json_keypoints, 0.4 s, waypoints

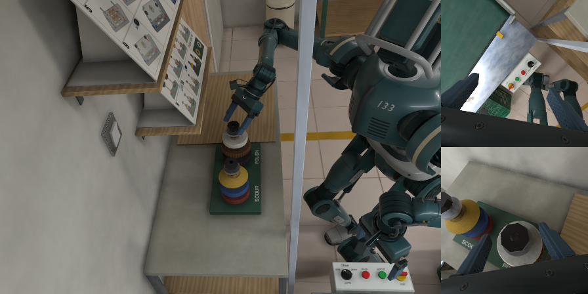R 474 -244 1000, 66 12 -74, 17 -98 0, 76. L 349 361 1012, 0 0 -100, 0 -100 0, 110. Base. Camera 768 636 1906, -17 -65 -74, -92 38 -12
{"right": {"points": [395.1, -258.1, 1089.1, 466.0, -196.8, 1000.1, 482.7, -291.4, 1000.1]}, "left": {"points": [348.8, 360.5, 1131.9, 349.0, 295.5, 1011.8, 348.8, 425.5, 1011.9]}, "base": [0.0, 0.0, 0.000]}

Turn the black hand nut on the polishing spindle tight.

{"right": {"points": [422.0, -268.1, 1102.6, 456.8, -201.3, 998.2, 495.1, -286.1, 998.2]}, "left": {"points": [348.9, 360.5, 1131.8, 349.0, 295.6, 1011.8, 348.9, 425.6, 1011.9]}}
